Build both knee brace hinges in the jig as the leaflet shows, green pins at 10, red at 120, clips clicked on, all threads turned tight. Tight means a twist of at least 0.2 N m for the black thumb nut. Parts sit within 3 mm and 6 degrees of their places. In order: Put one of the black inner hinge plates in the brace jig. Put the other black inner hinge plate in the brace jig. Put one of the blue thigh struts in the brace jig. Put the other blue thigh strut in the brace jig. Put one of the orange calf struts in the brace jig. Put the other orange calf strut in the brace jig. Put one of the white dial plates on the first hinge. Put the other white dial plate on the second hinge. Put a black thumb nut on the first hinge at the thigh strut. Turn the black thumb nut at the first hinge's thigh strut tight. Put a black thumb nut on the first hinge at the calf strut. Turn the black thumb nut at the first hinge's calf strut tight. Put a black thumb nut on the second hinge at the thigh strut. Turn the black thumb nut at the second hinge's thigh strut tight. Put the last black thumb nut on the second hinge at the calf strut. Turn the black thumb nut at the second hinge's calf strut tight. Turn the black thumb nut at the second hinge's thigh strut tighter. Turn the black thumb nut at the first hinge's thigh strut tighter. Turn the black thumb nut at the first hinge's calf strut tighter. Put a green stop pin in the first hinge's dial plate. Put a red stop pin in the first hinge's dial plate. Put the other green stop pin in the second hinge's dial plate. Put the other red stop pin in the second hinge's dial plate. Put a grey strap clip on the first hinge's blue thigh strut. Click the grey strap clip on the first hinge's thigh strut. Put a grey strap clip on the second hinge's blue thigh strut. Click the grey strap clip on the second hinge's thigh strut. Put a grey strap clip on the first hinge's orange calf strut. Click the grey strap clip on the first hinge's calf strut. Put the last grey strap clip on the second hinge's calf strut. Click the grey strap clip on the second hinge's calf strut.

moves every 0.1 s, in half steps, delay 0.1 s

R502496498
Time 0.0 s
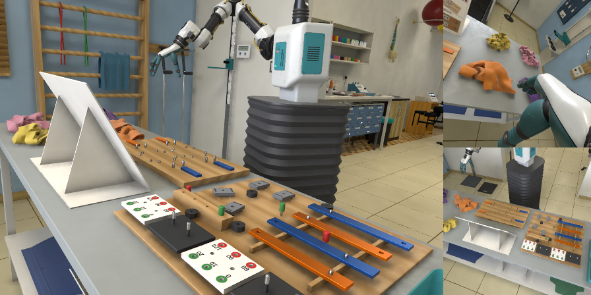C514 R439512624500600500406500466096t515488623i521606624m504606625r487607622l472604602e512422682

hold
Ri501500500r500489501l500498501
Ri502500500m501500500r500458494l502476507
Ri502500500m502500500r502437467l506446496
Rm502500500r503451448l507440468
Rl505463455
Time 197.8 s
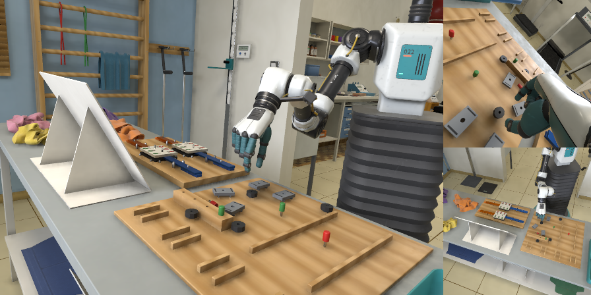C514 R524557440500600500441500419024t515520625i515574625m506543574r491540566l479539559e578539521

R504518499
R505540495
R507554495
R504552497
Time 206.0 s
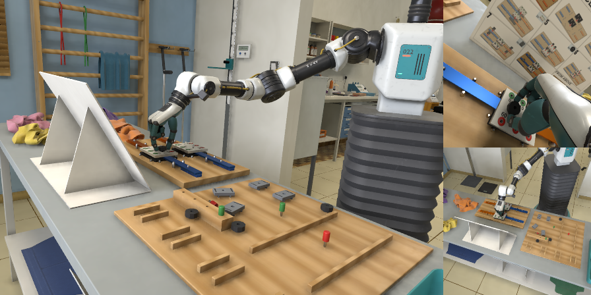C514 R458564499500600500422500437015t514527624i516569625m506545565r490541558l478540553e547514555

Rt486506500i514493500m500500502r500500502l501500502
Rt491508500i509492500
Rt499509500i501491499m500500502r500500501
Rt507512499i495489498
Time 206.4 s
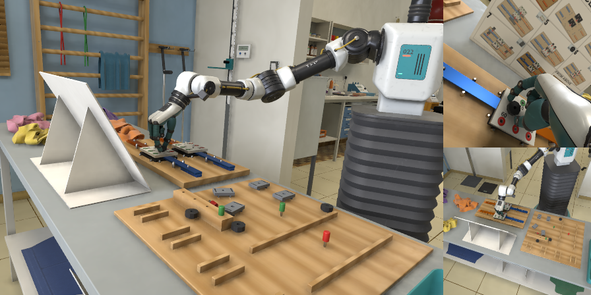C514 R458564499500600500422500437006t499533624i531562625m506545567r490541560l479540555e547514555

Rt510512499i493488497r500500501l500500501
Rt510507499i494491497
Rt510506499
Rt511507498i494492496
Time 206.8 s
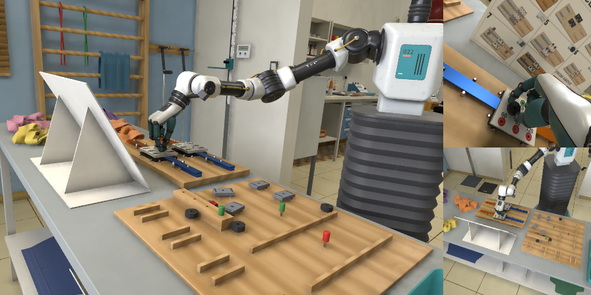C514 R458564499500600500422500437001t503536624i528560626m506545568r490542561l478540556e547514555

Rt511508497i494491496
Rt512509497i494491496m500500501
Rt512510496i494490496
Rt512511496i494489496
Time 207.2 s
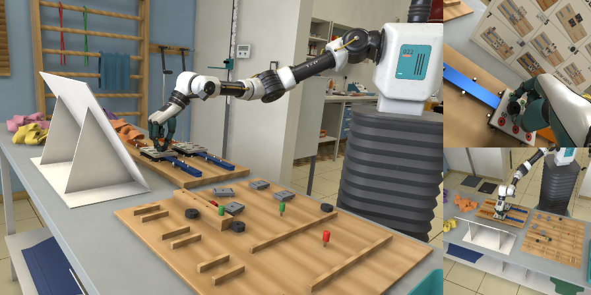C514 R458564499500600500422500437007t508532624i523564625m506545569r490542562l478540556e547514555

Ri495488496
Rt509513496
Rt503499500i498501500
Rt502496500i499504500r500500501
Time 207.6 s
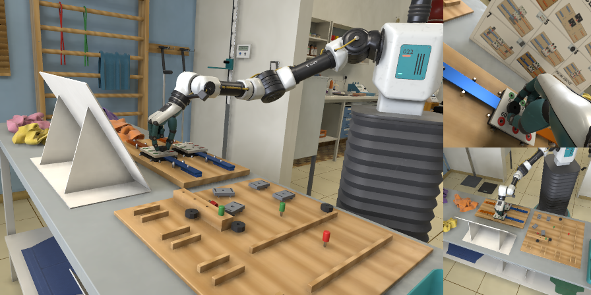C514 R458564499500600500422500437010t516530624i515565625m506545569r490542562l478540556e547514555

Ri499505500
Rt496498500i504503500
Rt488501500i510499500
Rt484505500i515495500
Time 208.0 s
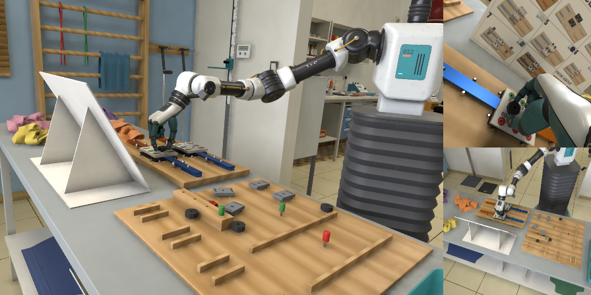C514 R458564499500600500422500437016t514526624i517570625m506545569r490542562l478540556e547514555

Rt486507500i513493500
Rt495509499i505492499
Rt504511499i497490498
Rt510513498i493487497
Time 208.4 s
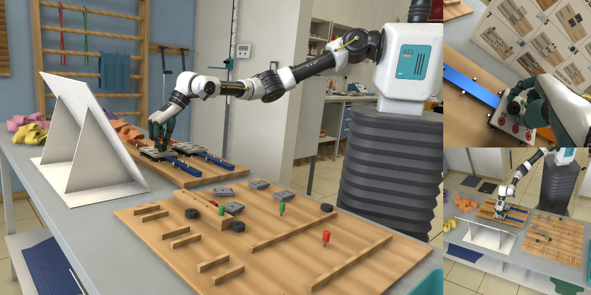C514 R458564499500600500422500437004t500535624i531561625m506545569r490542562l478540556e547514555

Rt511508500i494490498
hold
Rt510507499i494491497
Rt511508498
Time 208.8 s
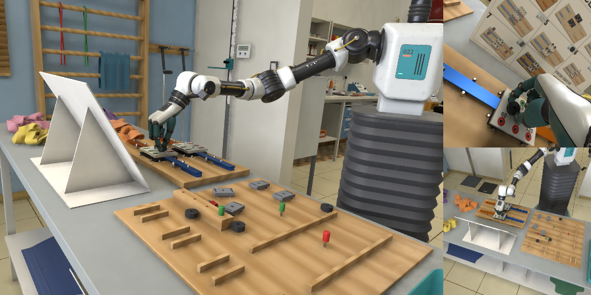C514 R458564499500600500422500437002t503536625i528561626m506545569r490542562l478540556e547514555

Rt512508497i493491496
Rt513509496i493490495
Rt513510496i493489495
Rt512512496i495488496
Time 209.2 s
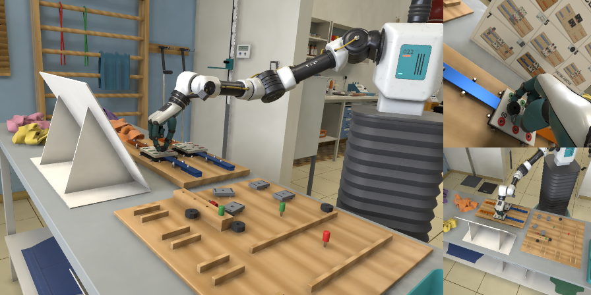C514 R458564499500600500422500437009t508531624i521565626m506545569r490542562l478540556e547514555

hold
Rt504500500i498500500
Rt502497500i499503500
Rt502496500i499504500
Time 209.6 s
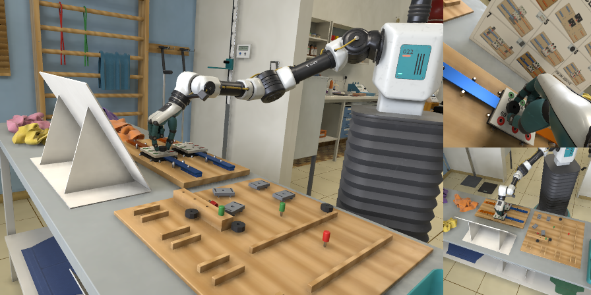C514 R458564499500600500422500437012t515529625i515567626m506545569r490542562l478540556e547514555

R504496501t499497500i501503500
Rt492499500i508501500
Rt485504500i513496500
Rt484507500i514493500
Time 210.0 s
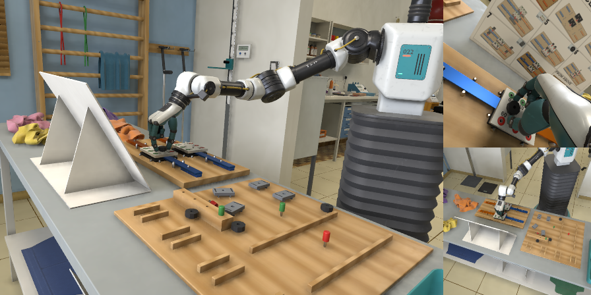C514 R458564499500600500422500437016t511526625i520570626m506545569r490542562l478540556e547514555

Rt491508499i508492499
Rt501510499i501491499
Rt508512498i494488497
Rt510512498i493487496
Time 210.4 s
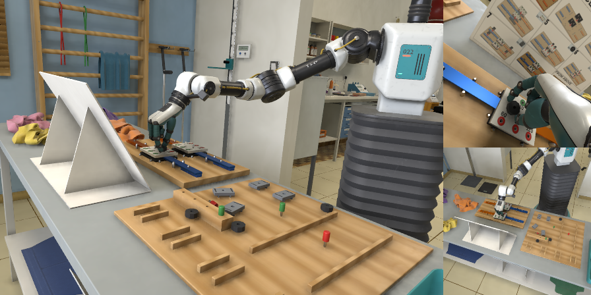C514 R458564499500600500422500437002t501536624i531561625m506545569r490542562l478540556e547514555

Rt510507500i494490497
Rt510506500i494490497
Rt511506498
Rt511507498i493490496
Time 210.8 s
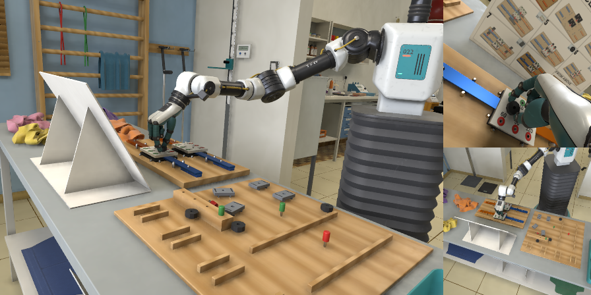C514 R458564499500600500422500437003t504536624i527563626m506545569r490542562l478540556e547514555

Rt512508497i493489495
Rt512509496i493488495
Rt511511496i494488496
Rt510512496
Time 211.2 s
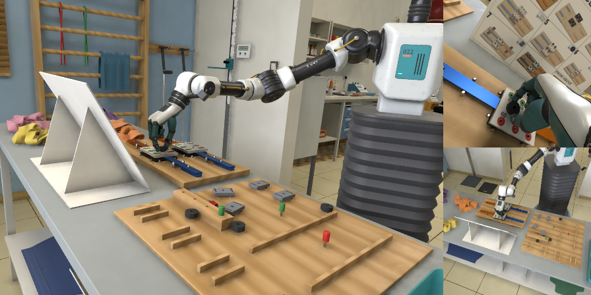C514 R458564499500600500422500437009t511532624i520565626m506545569r490542562l478540556e547514555

hold
Rt502498500i498501500
Rt501495500i499504500
Rt500495500
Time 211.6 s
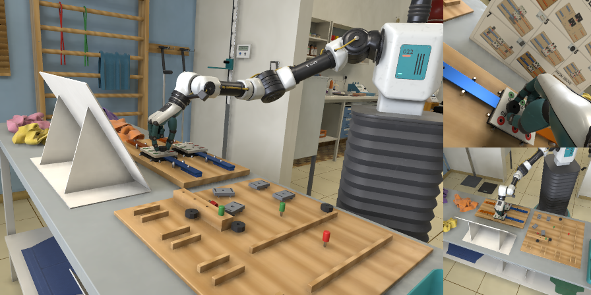C514 R458564499500600500422500437012t516529624i515567626m506545569r490542562l478540556e547514555

Rt495497500i505502500
Rt488502500i512498500
Rt484506500i515494500
Rt488508499i511492499
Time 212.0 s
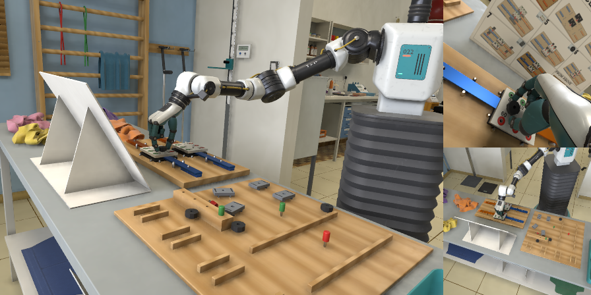C514 R458564499500600500422500437015t508527625i524568626m506545569r490542562l478540556e547514555

Rt496509499i503492499
Rt505511499i496490498
Rt509512499i493488497
Rt510507500i494490497
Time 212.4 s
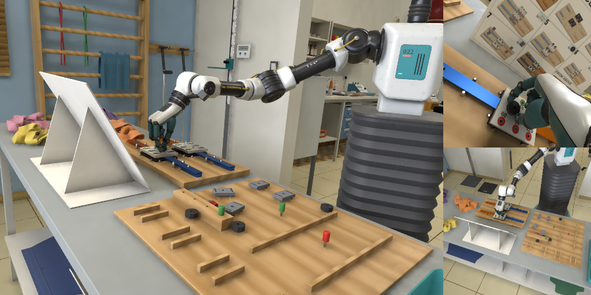C514 R458564499500600500422500437000t502537624i529560625m506545569r490542562l478540556e547514555

Rt510506499i495491497
Rt511506499i495491497
Rt511507498i494491496
Rt511508497i493490496
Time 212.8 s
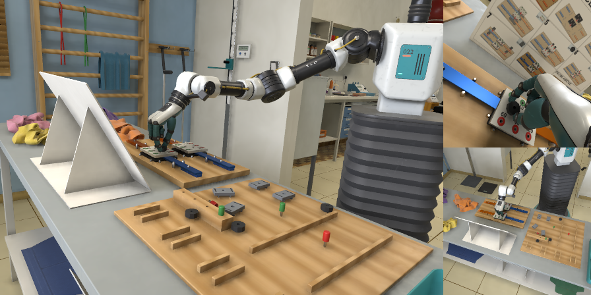C514 R458564499500600500422500437003t505535624i527562626m506545569r490542562l478540556e547514555

Rt512509497i493490496
Rt512510496i494489496
Ri495488496
Rt509513496
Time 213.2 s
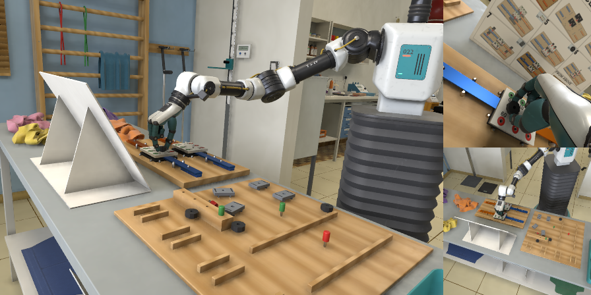C514 R458564499500600500422500437009t512531624i519565626m506545569r490542562l478540556e547514555

Rt503500500i497500500
Rt502497500i499504500
Rt501496500i499504500
Rt498497499i503503499
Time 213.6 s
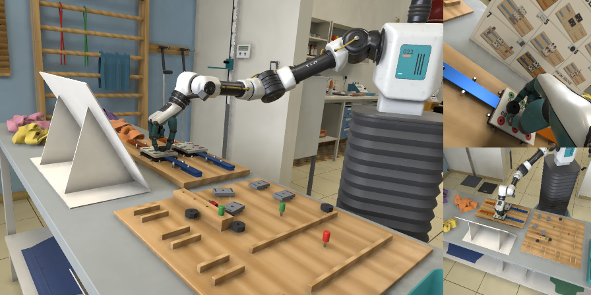C514 R458564499500600500422500437013t516528625i515568626m506545569r490542562l478540556e547514555

Rt490500500i509500500
Rt485504500i514496500
Rt485507500i513493500
Rt493509499i507492499
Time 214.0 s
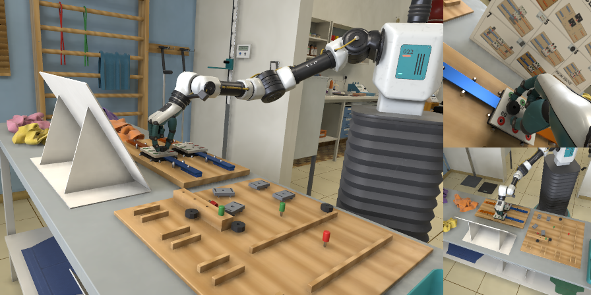C514 R458564499500600500422500437013t504528625i527567625m506545569r490542562l478540556e547514555

Rt502511499i499490498
Rt509512499i494488498
R504496501t509511499i493487497
Rt510507499i494490497
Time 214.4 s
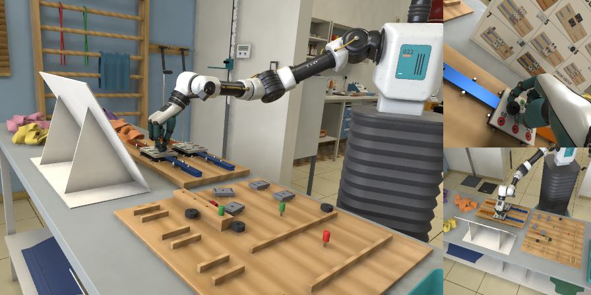C514 R458564499500600500422500437001t502537624i529560626m506545569r490542562l478540556e547514555

Rt510507499
Rt511507498i493491496
Rt512508498i493491496
Rt513509497i493490496
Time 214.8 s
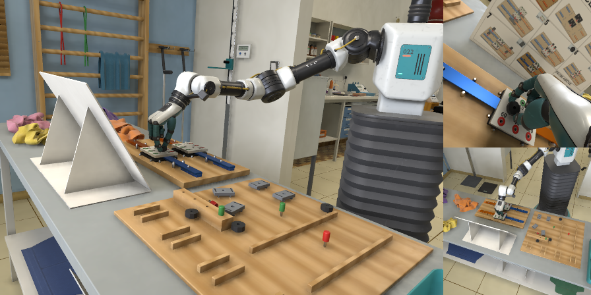C514 R458564499500600500422500437004t504534624i526562626m506545569r490542562l478540556e547514555

Rt513510496i494489496
Rt512511496i495488496
Rt510512496i496487496
Rt508513496
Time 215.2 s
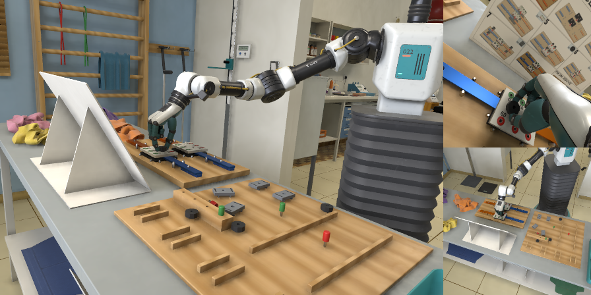C514 R458564499500600500422500437009t513531624i517565626m506545569r490542562l478540556e547514555

Rt503498500i498502500
Rt502495500i500505500
Rt500495500i501504500
Rt493498500i506502500
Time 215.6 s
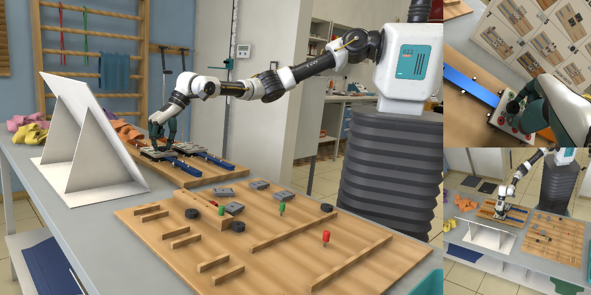C514 R458564499500600500422500437014t517527624i515569626m506545569r490542562l478540556e547514555

Rt486502500i512497500
Rt484507500i514493500
Rt490508499i510492499
Rt498510499i502491499
